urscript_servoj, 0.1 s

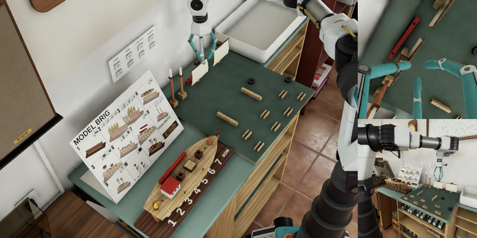R joints 78 79 -83 69 -91 87 22, 462 -609 974, -6 1 -100, -85 53 6, 29, tips 0 -21 199, 18 10 199, -18 10 199. Torso joints 437. Base. Camera 458 686 2112, 7 -64 -76, -100 -4 -6
servoj([1.3545, 1.3821, -1.4492, 1.2071, -1.5868, 1.5237, 0.3821])
rq_move(213)
set_thumb([0.000, -0.021, 0.199])
set_index([0.018, 0.010, 0.199])
set_middle([-0.018, 0.010, 0.199])
set_torso([0.437])
set_base([0.000, 0.000, 0.0000])

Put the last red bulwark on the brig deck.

servoj([1.3886, 1.2209, -1.4373, 0.9199, -1.6197, 1.5601, 0.3427])
set_index([0.018, 0.011, 0.199])
set_middle([-0.019, 0.010, 0.199])
set_base([0.000, 0.000, 0.0001])
